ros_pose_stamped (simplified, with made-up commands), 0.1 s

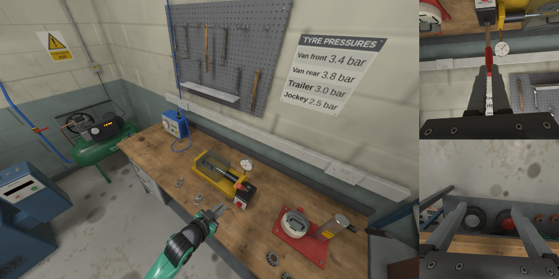R 336 6 982, 0 0 -100, 0 100 0, 80. L 519 191 1247, 90 0 -44, 0 100 -1, 7. Base. Camera 266 54 1849, 59 48 -64, 63 -77 0
right_pose: {position: {x: 0.3361, y: 0.0055, z: 0.9819}, orientation: {x: 0.000, y: 1.000, z: 0.000, w: 0.001}}
right_gripper: {position: 0.0800}
left_pose: {position: {x: 0.5188, y: 0.1906, z: 1.2474}, orientation: {x: -0.001, y: 0.850, z: -0.003, w: 0.527}}
left_gripper: {position: 0.0073}
base: {forward: 0.0000, left: 0.0000, turn_left: 0.000}

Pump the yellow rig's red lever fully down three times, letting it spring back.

right_pose: {position: {x: 0.3361, y: 0.0055, z: 0.9821}, orientation: {x: 0.000, y: 1.000, z: 0.000, w: 0.000}}
left_pose: {position: {x: 0.5559, y: 0.1890, z: 1.2873}, orientation: {x: -0.001, y: 0.827, z: -0.003, w: 0.562}}
left_gripper: {position: 0.0087}
base: {forward: 0.0000, left: -0.0002, turn_left: 0.000}
